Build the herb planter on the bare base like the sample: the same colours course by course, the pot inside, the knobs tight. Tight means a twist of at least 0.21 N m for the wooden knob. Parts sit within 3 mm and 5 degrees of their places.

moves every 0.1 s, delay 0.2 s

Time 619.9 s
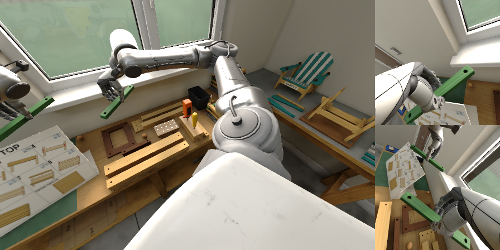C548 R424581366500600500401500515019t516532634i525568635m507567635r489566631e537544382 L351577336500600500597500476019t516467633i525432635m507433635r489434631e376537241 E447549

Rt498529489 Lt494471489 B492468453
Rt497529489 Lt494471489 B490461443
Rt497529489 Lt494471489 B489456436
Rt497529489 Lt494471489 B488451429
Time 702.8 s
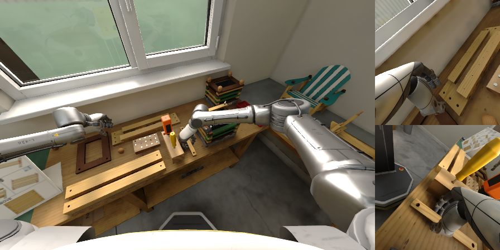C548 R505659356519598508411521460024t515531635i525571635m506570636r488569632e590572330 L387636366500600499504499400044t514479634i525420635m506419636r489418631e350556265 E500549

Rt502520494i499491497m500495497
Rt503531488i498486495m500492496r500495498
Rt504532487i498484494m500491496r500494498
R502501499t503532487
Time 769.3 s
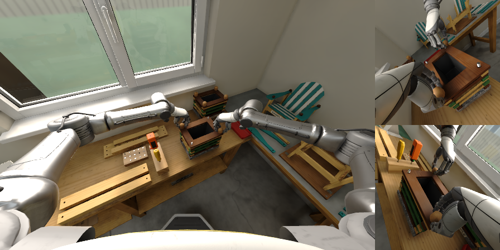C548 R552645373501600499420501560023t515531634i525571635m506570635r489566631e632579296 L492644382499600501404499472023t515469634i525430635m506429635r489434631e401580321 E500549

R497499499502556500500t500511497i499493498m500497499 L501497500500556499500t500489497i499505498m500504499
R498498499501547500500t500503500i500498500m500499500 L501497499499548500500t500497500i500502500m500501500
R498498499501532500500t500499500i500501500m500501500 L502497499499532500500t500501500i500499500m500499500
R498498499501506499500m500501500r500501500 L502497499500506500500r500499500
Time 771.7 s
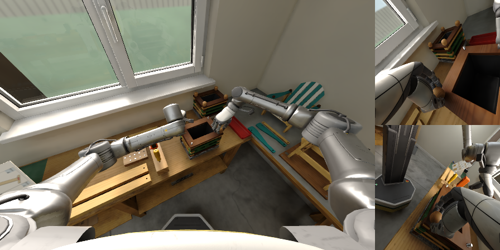C548 R552645373501600501404501471024t515530634i525570635m506570635r489567631e621573310 L493644381500600500467500406024t515469634i525430635m506428635r489432631e408602310 E500549

R499500497501553502500t501516496i499490497e523514468 L499499500500553499500t501485496
R497499497501550502500t501515496e510542464 L499499501500551499500t501485496
R498499497501551501500t501515496e498559465 L499498501500551499500t501485496m500505498
R498499498501554501500t501516495i498491497 L499498501500553499500t501485496
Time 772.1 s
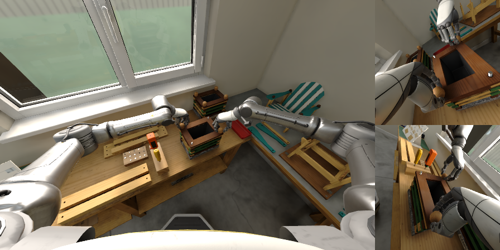C548 R552645373501600500407501537023t515531634i525570636m506570635r489565631e631574300 L493644382499600500415499447024t515469634i525430635m506428635r489432631e401588316 E500549

R498499498502556500500t501516495m500495498 L500498501500555499500t500485496
R497499498502558500500t501514496 L501498500499558499500t500487496i499506498m500504498
R498499499501551500500t500506499i500496499m500498499 L502498499499551499500t500494498i499503499m500502499
R498499499501540500500t500499500i501500500m500500501 L502497499499540499500t500501500i500501500m500501500
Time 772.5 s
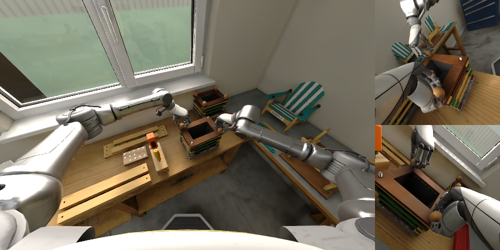C548 R552645373500600500465500594023t515531634i525571635m506570635r489565631e623602288 L492644382499600501404499527024t515469634i525430635m506428635r489432631e416577328 E500549

R498499499501517500500m500501500r500501500 L502497499500517500500i500499500m500499500r500499500
R498499498501491499500i500501500m500501500 L502497498500492500500t500501500i500499500m500499500
R499499498500467499500t500501500i500502500m500501500r500502500 L499499498500467500500i500499500m500498500r500498500
R499499498500451499500t500499500i500503500m500502500r500503500 L498499498500451500500t500500499i500498500m500497500r500497500e450508484
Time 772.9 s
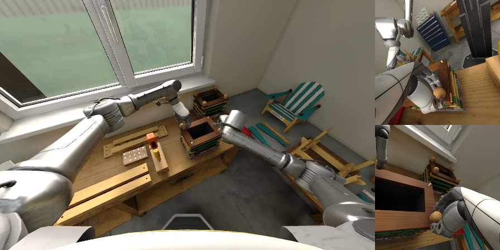C548 R551645372499600501506499600027t515528634i526571635m506571635r489566631e617608287 L493644382500600501423500564028t515472634i525428635m506428635r489432631e425575330 E500549

R499498498500445500500t499496500i500504500m500504500r500504500 L498499498500444500500m500498500r500497500
R500498499500445501500t500497500i500503500m500504499 L499499498500445499500
R501498500500446501500i500501500m500502500r500502500 L500500497500447498500t500501500e470530474
R502498501500446501500r500505500 L501500497501447498500i500499500r500497500e486552467
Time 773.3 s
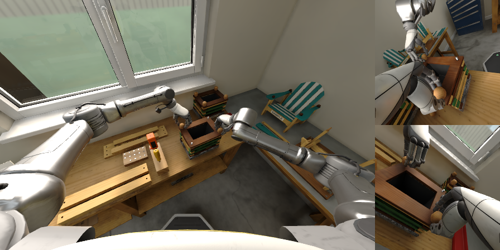C548 R551645372501600500443500582033t515527634i526575635m506575635r489569631e629591290 L492644382498600500400498503030t515472633i525426635m506425635r489429631e406578324 E500549

R501498501499446500500i499500500r500506500 L500500498501445499500t500501501r500497500
R499496500499444500500 L500499499501443499500t500501501r500496500
R498496499499442501500t501503500i499497500m500497500r500495500 L500500499501441499500t500499500i499502500m500502500r500504500
R498497499499440501500t501505500i500495500m500495500r500495500 L500500499501440500500t501495500i499504500m500504500
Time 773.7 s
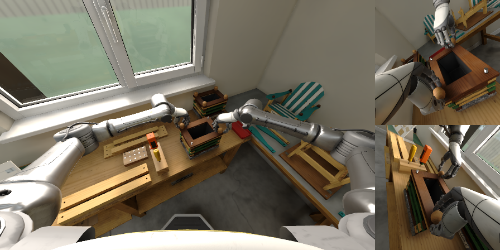C548 R552646373502600501402501521034t515526634i525576635m506576636r489575631e627575303 L493644382500600499425499433032t515474634i525425635m506425635r489426631e404597312 E500549

R498497499499444501500t501505500i500495500m500494500r500495500 L500499499501444501500i500504500r500505500
R498498499499455500500t501504500i501500500m500500499 L500499499501455501500t500499500i500504500m500504500
R498498499499473499500t500505499i500498499m500499499r500497500 L500499498501474501500t500496499i500501500m501500500r500502500
R498498498499499499500t501512497i499494498m500498499 L499500498501499502500t501489497i499503499m500501499
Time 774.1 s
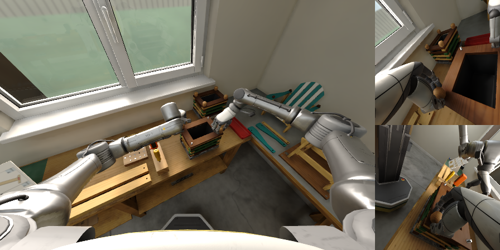C548 R552645373500600502412500452027t515529634i525572636m506572636r489570631e615575314 L493644382502600499487499401027t515472634i525428635m506428635r489430632e416609307 E500549

R498498498499523499500t501517495i499491498m500495499 L499500498501523502500t502483496i499507498m500504499
R499499497500543500500t501514496i499493498m500497499 L499499499500543501500t501484496m499505499
R499499497500554500500t501516495i499493498m500497499e540501468 L498499499500554500500t501484496i499508498m500505499r500501500e455468511
R499499498500558500500t501515495 L498499499500558499500t501484496m500505498
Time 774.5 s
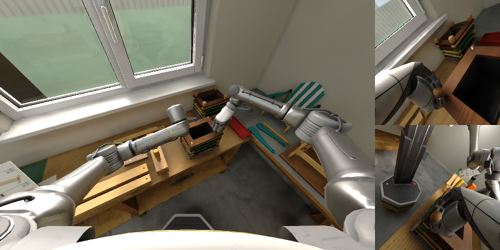C548 R552645373500600500413501451024t515531634i525571635m506571635r489568631e616576312 L493644381500600500488500401025t515470634i525430635m507428635r489432631e414609307 E500549

R499499498500557501500t501515496 L498499500500557499500t501484496r500501500
R498499497501555501500t501514496i499492498e522524462 L498499500500556499500t501484496
R498499497501554502500t501514496e508549460 L498499501500554499500t501484496
R497499498502556502500t501514496 L499499501500555499500t501485496e518465527
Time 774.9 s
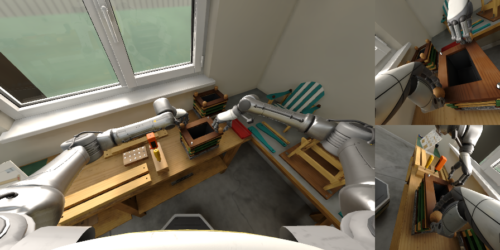C548 R552645373501600500404502528024t515531634i525571635m506571635r489568631e630578299 L493644382499600500421499439024t515469634i524430635m506428635r489433631e402591315 E500549

R497499498502557501500t500514496 L499499501500556499500t501484496
R497499499501558500500t500514496 L500498500499558499500t501485496
R498499500501558500500t500511497i499493498 L500498500499558499500t500488497i500507498m500504499
R498498500501549500500t500504499i500498500m500499500 L501498499499549499500t500495499i500503500m500502500
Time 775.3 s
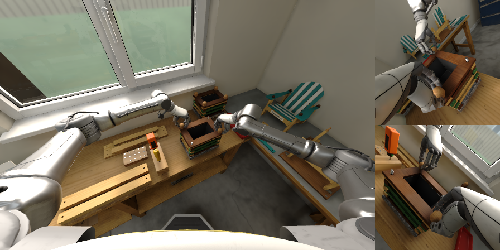C548 R551645373500600500442500582024t515531634i525571635m506571635r489568631e628595289 L492645382499600501400499502024t515469634i524429635m506429635r489433631e407582323 E500549

R498498499501537500500t500501500i500501500m500501500 L502498499500537500500t500501500i499500500m500500499
R498498499501522499500t500500499r500501500 L502498498500522500500i499499500m500499500r500499500
Rt500500499i500502500m500502500r500502500 Lr500498500
Rr500502500 Lt500500499i500499500m500498501r500498500
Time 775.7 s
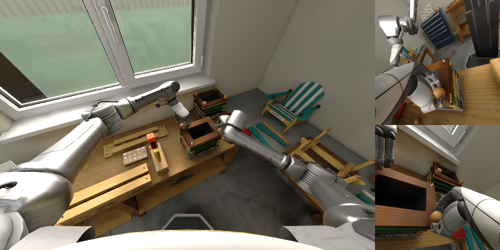C548 R552645372499600500506500600026t515529634i525571635m506571635r489568631e614611286 L492645382501600500423500564026t515470634i525429636m507428635r489433631e427577330 E500549

Rt500499500i500503500m500503500r500503500 L499498498t500501500i500497500m500497500r500497500
Ri500502500m500502500 Lm500498500
R500499499500499500500i500501500 L500498498500499501500
R500499499500490500500 L500499498500490501500
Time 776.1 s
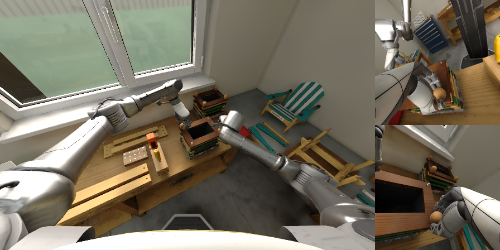C548 R551645372500600501514499599031t515528633i525574635m506574635r489571631e612613287 L493644382501600500428501570031t515473634i524426635m507426635r489430631e430576331 E500549

R500499499500478500500 L499499499500478500500
R500499499500461500500 L498500499500462500500t500499499e457509487
R499499498500449500500t500499500r500502500 L498499499501449500500
R500498498500444500500r500505500 L498499498501444499500
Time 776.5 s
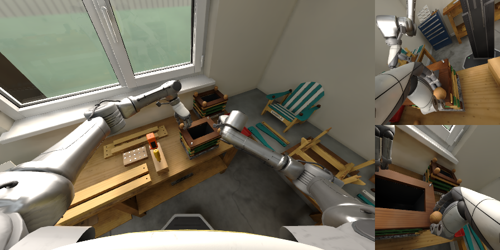C548 R551645372500600500494500600031t515527633i525575635m506575635r489571631e619607286 L493644382500600500416500554032t515474634i524425635m507425635r489429632e421578328 E500549

R500497499500445500500i500501500m500501500 L499499497501445498500t500501500r500498500
R501497500500445501500 L500500497500446498500r500495500e473530473
R501498500499445501500t500499501e500454534 L500500498500445498500m500499500r500495500
R501498501499444501500 L500499499501443499500i501499500e503551471
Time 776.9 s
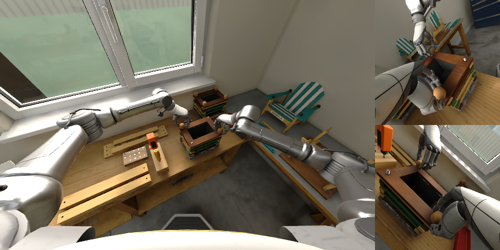C548 R551645372502600500433501574032t515527633i525575635m506575635r489576631e629592290 L492644382499600500401499490032t515473633i524425635m507425635r489429632e405581322 E500549

R499497500499442501500r500499500 L500498499502442500500t500501501i501500500m500501500r500501500
R498496499500440501500t500503500i500497500m500497500r500496500 L501500498501440500500t500498501i500504500m500504500r500505500
R498497499499440501500t501506500i500496500m500495500r500495500 L500499499501440500500t501496500i500505500m500505500r500505500
R498497499499448500500i500496500r500495500 L500499499501447500500t501494500i500505500m500505500r500505500
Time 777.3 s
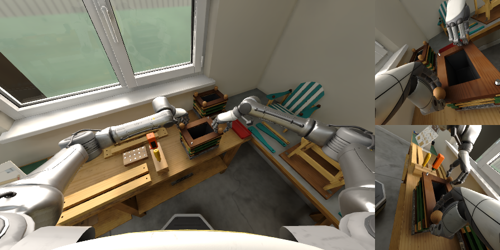C548 R552645373501600501400501494034t514526634i525576635m506576635r489576631e622578307 L493644382500600499446499416033t514475634i525425635m507425635r489425632e408604309 E500549

R498497499499459500500t501504500i500496500m501500500r500496500 L500499499501459501500t500498500i500501500m500500499r500504500
R498498498499481499500t500504499i500499500m500500499r500496500 L500500498501481501500t501492498i499503499m500501499r500503500e520505501
R498498498499506499500t501511497i499496499m500498499r500498500 L499500498501507501500t501485496i499506498m500503499r500502500
R498499498500530499500t502517495i499493498m500495499 L498499498501531501500t501483495i499508497m500505498
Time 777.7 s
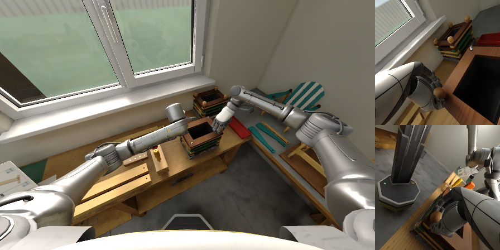C548 R552645373499600501425500434027t515529635i525572636m507573635r489570631e609577317 L493644382502600500509500400027t515472635i525429636m507428635r489431632e422612306 E500549

R499499497500547500500t501516495m500496499e535504472 L498499499500548501500t501484496m500505499
R499499497500557500500t501517495i499493498 L499499499500556501500t501484496i499509498m500506499r500501500
R499499498500560501500t501516495 L498498499500559500500t501484496
R498499498501559501500t501516495e529512463 L498499499500559499500t501483495
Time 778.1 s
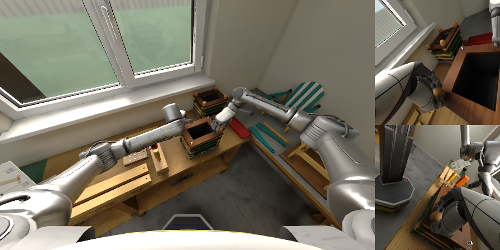C548 R552645373501600500403501475024t515531634i525571635m507571635r489568631e621578307 L493644382500600500463500407024t515470634i525430635m507429635r489433632e408604309 E500549

R497499497501557501500t501516496e514539459 L498499500500558499500t501484496
R497499497501556502500t501515496i499492498e499557460 L498499501499556499500t501484496m500506498
R498499498502557502500t501516496 L498499501499556499500t501484496
R497499499502558501500t501516495 L499499501500557499500t501484496m500505498
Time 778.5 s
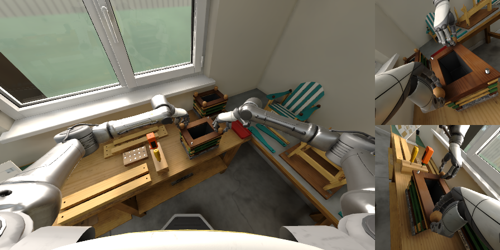C548 R552645373501600499415501553024t515531634i525571635m507571635r489568631e629590292 L493644382499600501407499463024t515470634i525430635m507429635r489433632e402584319 E500549

R497499499501558500500t501515496m500496499 L500498500500558499500t501484496
R497499500501554500500t500508498i499496499m500498499 L501498500499554500500t500491498i499505499m500503499
R498498500501544499500t500501500i500499500m500499500 L501498499499544500500t500499500i500501500m500501500
R498498499501524499500t500500499i500501500m500501500r500501500 L501498499500525500500t500501500i500499500m500499500r500499500
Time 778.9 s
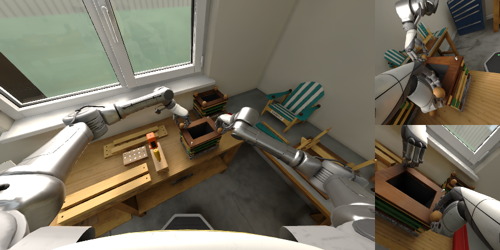C548 R552645373499600500469500595024t515531634i525572635m507572635r489568631e621606286 L492644382500600501405500531024t515469634i525430635m507429635r489434632e414579327 E500549

R498499499501499499500t500500499 L501498498500499500500
R499499499500474499500t500501500i500502500m500502500r500502500 L500498498500475501500t500500499i500499500m500499500r500498500
R499498498500455499500t500501500i500502500m500502500r500502500 L499499498500455500500i500499500m500498500r500498500e454509486
R500498499500446500500t500499500i500503500m500503500r500503500 L498500498500446500500t500502500i500497500m500496500r500496500
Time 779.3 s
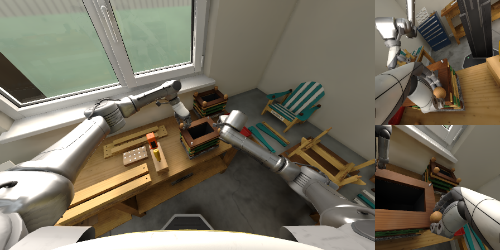C548 R551645372499600501504499600028t515528634i525572635m507572635r489569631e612614285 L493644382501600500422500563028t515472634i525428636m507428636r489433632e426576330 E500549

R500498499500445501500t500498500m500501500 L498500498500444499500t500502500
R501498500500445501500i500501500r500502500 L500499498500445499500e466524474
R501498500500445501500t500498500r500503500 L501499498501445498500i500499500r500497500e480539471
R501498500500444501500r500504500e495462536 L501499498501444498500r500495500
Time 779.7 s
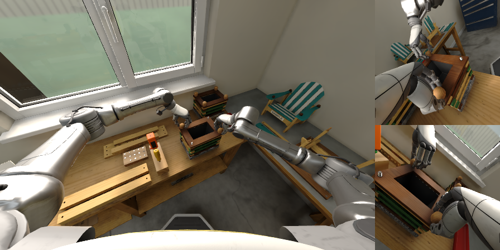C548 R551646372501600500440501580031t515528634i525575635m507575635r489572631e626598288 L492644382498600500400498499032t515474634i525426636m507424636r489429632e407580324 E500549

R500497500499443501500m500501500 L500499498501443499500
R499496499499441501500t500502500i500498500m500499500r500497500 L500499499501441500500t500498501i500503500m500503500r500504500
R498496499499440501500t501505500i500496500m500496500r500495500 L500500499501440500500t501496501i500506500m500506500
R498497499499442500500i500496500r500495500 L501500499502443500500t501495500i500506500r500505500
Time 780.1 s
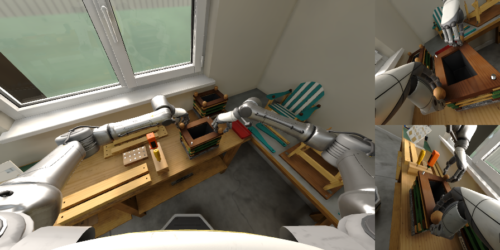C548 R552645373501600501400501505033t515526634i525575635m507575635r489576631e623581304 L492644382500600499437499422034t514474634i525425636m507424636r489424632e405600311 E500549

R498498499499452500500t501504500i500495500m500499500r500497500 L500499499501453501500i500502499m500501499r500502500
R498498499499469500500i500499500r500497500 L499499499501468501500t501491498i499504499m500502499r500504500
R498498498500495499500t501509498i499497499m500498500 L499499498501494502500t501484496i499507498m500504498
R498498498500518499500t501516496i499493498m500496499 L499499498501519502500t502481495i499509498m500505499
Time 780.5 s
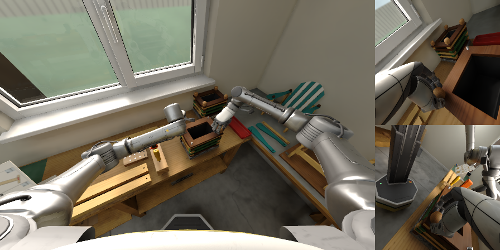C548 R552645372499600501422500437027t515529634i525571636m507572635r489570631e609579316 L493644382502600500504500400027t515472635i525429635m507428635r489430632e421612307 E500549

R499499498500539500500t501517495i499492498 L499499499500540501500t501483495m500505498
R499499498500552500500t502518495i499491498m500495499r500499500e537505468 L499499499500553500500t501482495i499510497m500506498r500501500e457468509
R499499498500559500500t501515496i499493498r500498500 L498499499500559500500t501483495
R499499499500560501500t501517495i499491497m500494498 L498499499500559499500t501483495
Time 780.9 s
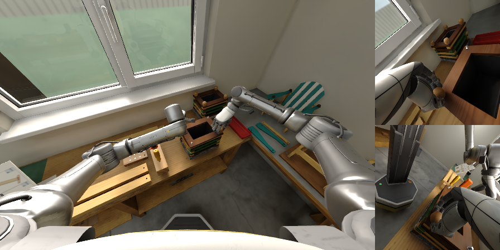C548 R552645373500600501406501465024t515531634i525570635m507572635r489568631e619580308 L493644382500600500473500404024t515470634i525430635m507428635r489434632e410605309 E500549

R498499499501557501500t501517495e522520463 L498499500499557499500t501483495
R498499499502555501500t501517495i499492498e509537463 L498499500499555499500t501483495
R498499499502554501500t501517495 L499499501500554500500t501483495e516464527
R498499499502554501500t501517495 L499499501500554500500t501483495
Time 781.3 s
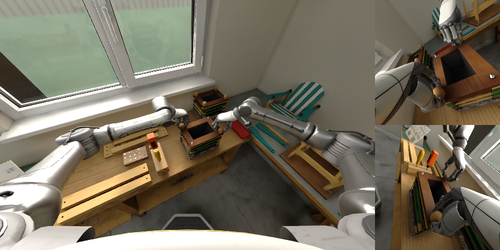C548 R552645373501600499406502535023t515531634i525570635m507571635r489566631e628583298 L493645382499600500416499445024t515469634i526431635m507428635r489434632e402591315 E500549

R498499499501555501500t501516495 L500499501499556499500t501483496
R499499500501557500500t501514496 L500498500499557499500t501485496i498508498
R499499500501551500500t500506498i499497499m500497499 L501498500499551499500t500493498i499504499m500503499
R499498499501540499500t500499500i500501500m500499500 L501498499500540500500t500501500i500501500m500501500
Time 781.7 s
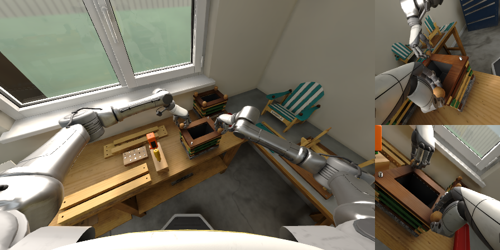C548 R551645373500600500456500590023t515532634i525570635m507572635r489566631e624602286 L492645382499600501402499518023t515469634i526431635m507428635r489434632e411580325 E500549

R499498499501516499500m500501500r500501500 L502498499500517500500i500499500m500499500r500499500
R499499499500491499500i500501500m500501500 L501498499500492501500
R500499499500468499500t500500499i500501500m500501500r500502500 L500498498500468501500t500499500i500499500m500498500r500498500e466505491
R500499499500452499500t500499500i500502500m500502500r500503500 L499499498500451500500t500501500i500499500m500497500r500497500
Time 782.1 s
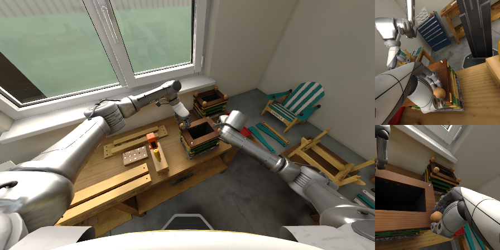C548 R551645372499600501508499600026t515529634i525571635m507573636r489566631e611615285 L493645382501600500424501565027t515472634i526429635m507428635r489434632e428577330 E500549

R501498499500444499500t500498500i500503500m500503500r500504500 L498500498500444500500t500502500i500497500r500497500
R501498499500444500500t500498500m500502500 L499500498500445499500t500502499i500498500m500499500
R501498499500445501500i500502500r500503500 L501499497501446498500i500498500r500497500e471532472
R501499500500445501500r500506500 L501499497501445498500i499499500r500494500e488554465
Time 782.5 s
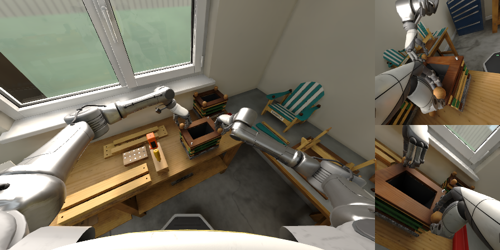C548 R551645372501600500443501582031t515528634i525574635m507575635r489570631e627596289 L492644382498600500400498503032t515473634i526426636m507425635r489431632e406580323 E500549

R501498500500444501500i500501500r500505500e489468537 L500499498501443499500i499499500r500494500
R500497500499442501500 L499499499501442499500t500500501i499499500
R498497499499440501500t500502501i499497500m500496500r500495500 L500500499501441500500t500498501i499504500m500503500r500505500
R498496500499440500500t501504501i499495500m500495500 L500500499501440500500t501496500i500506500m500505500
